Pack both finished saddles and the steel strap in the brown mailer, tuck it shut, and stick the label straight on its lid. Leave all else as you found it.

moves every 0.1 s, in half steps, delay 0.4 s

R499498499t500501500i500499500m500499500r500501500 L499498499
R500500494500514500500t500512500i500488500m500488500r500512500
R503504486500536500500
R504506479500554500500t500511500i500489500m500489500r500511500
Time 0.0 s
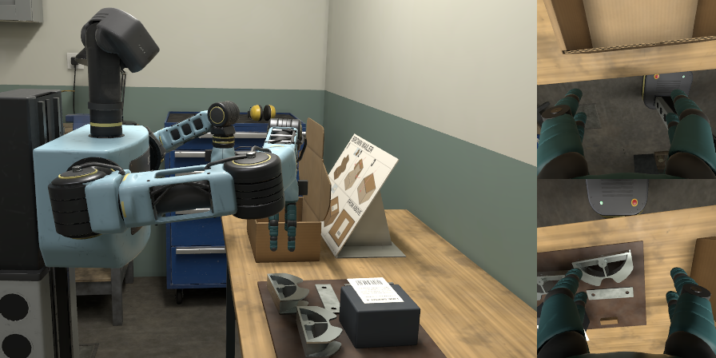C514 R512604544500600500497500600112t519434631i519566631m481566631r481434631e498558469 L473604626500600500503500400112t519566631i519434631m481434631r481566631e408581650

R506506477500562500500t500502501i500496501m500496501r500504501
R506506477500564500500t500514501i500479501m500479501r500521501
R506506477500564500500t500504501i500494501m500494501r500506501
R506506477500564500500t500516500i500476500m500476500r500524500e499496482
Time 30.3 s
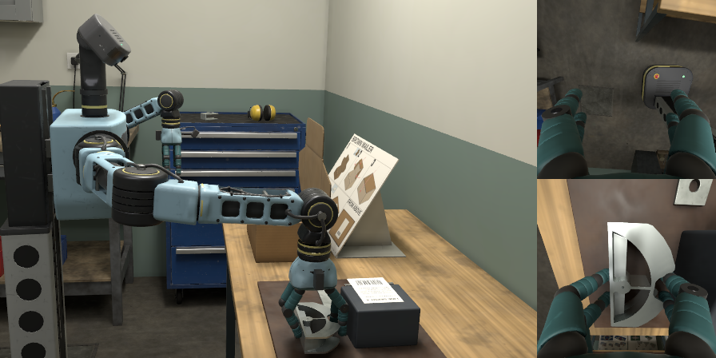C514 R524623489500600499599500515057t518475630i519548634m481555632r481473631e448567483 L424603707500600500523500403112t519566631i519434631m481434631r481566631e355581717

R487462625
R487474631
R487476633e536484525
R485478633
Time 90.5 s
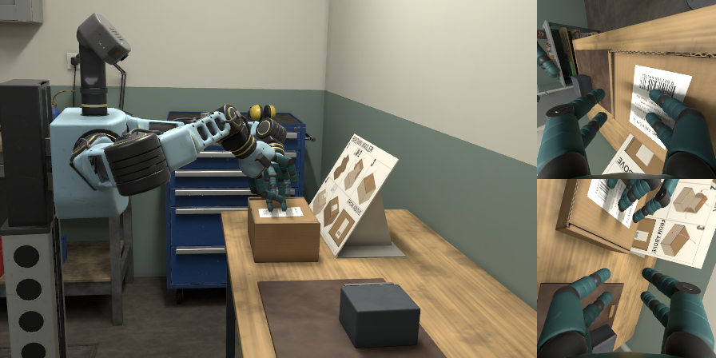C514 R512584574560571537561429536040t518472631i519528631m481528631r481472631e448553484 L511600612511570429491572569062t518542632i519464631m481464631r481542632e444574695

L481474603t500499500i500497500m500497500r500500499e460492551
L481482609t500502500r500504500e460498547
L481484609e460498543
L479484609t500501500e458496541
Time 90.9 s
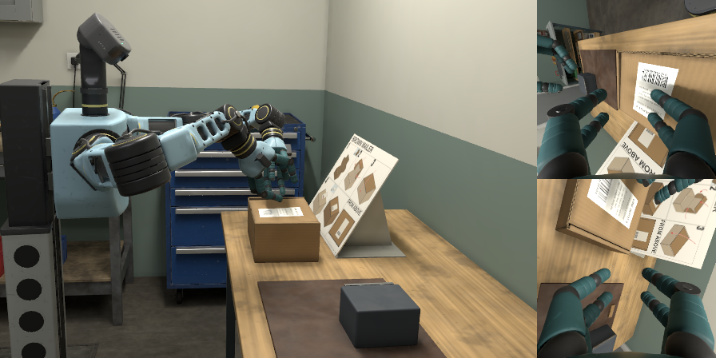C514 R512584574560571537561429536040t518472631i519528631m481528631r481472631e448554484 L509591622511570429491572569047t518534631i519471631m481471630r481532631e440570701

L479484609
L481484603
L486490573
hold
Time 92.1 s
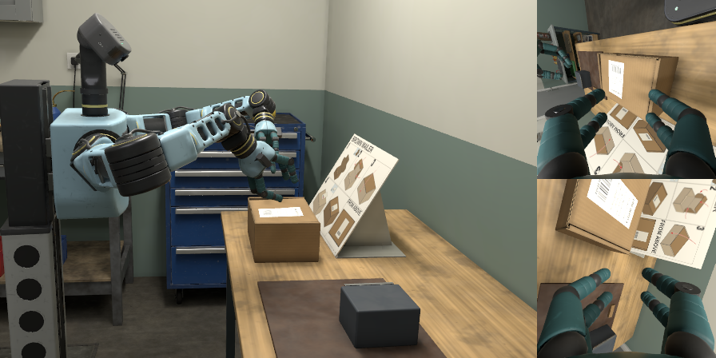C514 R512584574560571537561429536040t518472631i519528631m481528631r481472631e448554485 L504586654511569429491572569056t518536631i519464631m481464631r481536631e427569713

hold
hold
hold
hold
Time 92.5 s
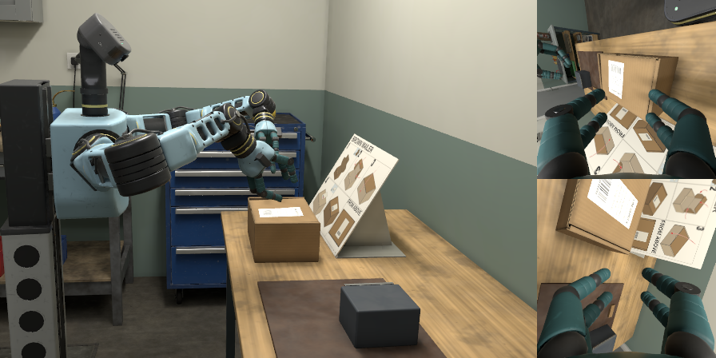C514 R512584574560571537561429536040t518472631i519528631m481528631r481472631e448554484 L504586654511569429491572569056t518536631i519464631m481464631r481536631e427569713

hold
hold
hold
hold
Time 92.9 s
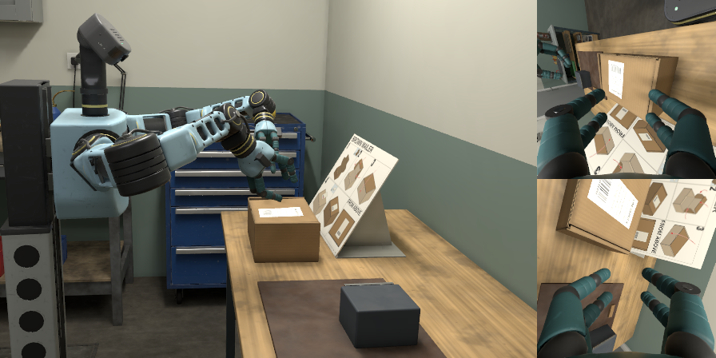C514 R512584574560571537561429536040t518472631i519528631m481528631r481472631e448554484 L504586654511569429491572569056t518536631i519464631m481464631r481536631e427569713

done
